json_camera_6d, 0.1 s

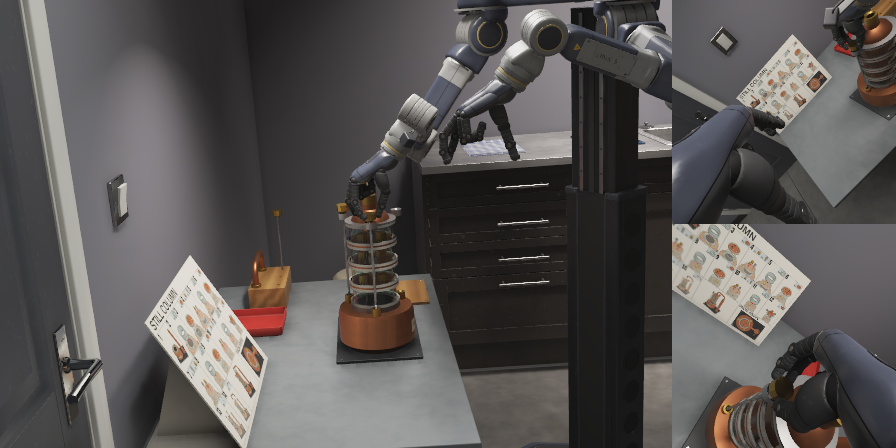R 75 -23 1802, 7 97 24, -100 6 6, 18, tips 8 31 123, 25 61 124, 5 66 125, -10 43 56, -22 42 51. L 259 -123 1480, 8 97 25, 96 0 -29, 96, tips 15 12 123, 24 -106 124, 6 -106 125, -10 -41 66, -21 -39 60. Base. Camera 753, -8 -97 -24
{"right": {"position": [0.075, -0.023, 1.802], "rotation": [-0.039, 0.246, -0.968, -0.997, 0.060, 0.055], "gripper": 0.018, "thumb": [0.008, 0.031, 0.123], "index": [0.025, 0.061, 0.124], "middle": [0.005, 0.066, 0.125], "ring": [-0.010, 0.043, 0.056], "little": [-0.022, 0.042, 0.051]}, "left": {"position": [0.259, -0.123, 1.480], "rotation": [0.277, -0.257, 0.926, 0.958, -0.004, -0.287], "gripper": 0.096, "thumb": [0.015, 0.012, 0.123], "index": [0.024, -0.106, 0.124], "middle": [0.006, -0.106, 0.125], "ring": [-0.010, -0.041, 0.066], "little": [-0.021, -0.039, 0.060]}, "base": [0.000, 0.000, 0.000]}

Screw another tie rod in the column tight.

{"right": {"position": [0.075, -0.022, 1.802], "rotation": [-0.186, 0.254, -0.949, -0.980, 0.023, 0.198], "gripper": 0.003, "thumb": [0.025, 0.063, 0.109], "index": [0.022, 0.048, 0.120], "middle": [0.005, 0.049, 0.118], "ring": [-0.011, 0.042, 0.057], "little": [-0.021, 0.041, 0.051]}, "left": {"position": [0.258, -0.123, 1.480], "rotation": [0.277, -0.257, 0.926, 0.958, -0.005, -0.288], "gripper": 0.096, "thumb": [0.015, 0.012, 0.122], "index": [0.024, -0.107, 0.124], "middle": [0.006, -0.106, 0.125], "ring": [-0.010, -0.041, 0.065], "little": [-0.021, -0.039, 0.060]}, "base": [0.000, 0.000, 0.000]}
